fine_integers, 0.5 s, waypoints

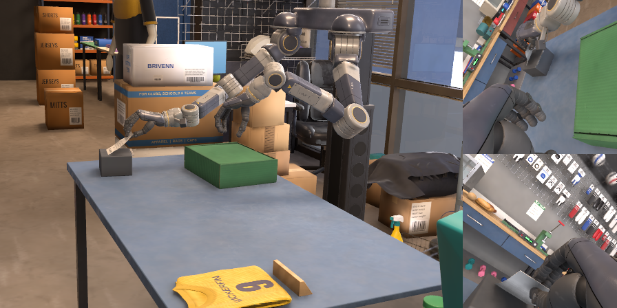R 773 -103 939, 70 -13 -70, 70 -9 71, 0, tips 15 41 123, 21 52 124, 4 53 123, -12 51 120, -28 53 109. L 522 226 1003, 18 -1 -98, -59 80 -12, 40, tips 15 -19 125, 21 -74 126, 4 -75 125, -13 -75 122, -28 -77 109. Base. Camera 1347 1957 1385, -42 -88 -23, -91 42 3
77327,-10330,93850,18486,16025,6455,0,1466,4125,12279,2057,5210,12412,449,5282,12291,-1223,5058,12031,-2775,5300,10945,52195,22598,100288,-9438,28177,-1037,4042,1505,-1892,12467,2076,-7405,12555,381,-7465,12500,-1266,-7504,12207,-2755,-7732,10887,0,0,0

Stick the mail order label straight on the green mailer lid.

77365,-10404,96452,18085,15664,6815,0,1391,4942,11975,2023,4499,12089,466,4903,12098,-1222,5064,12029,-2770,5295,10945,52201,22587,100284,-9435,28167,-1043,4040,1516,-1887,12471,2073,-7347,12494,385,-7494,12496,-1268,-7488,12204,-2762,-7714,10888,-3,-1,0
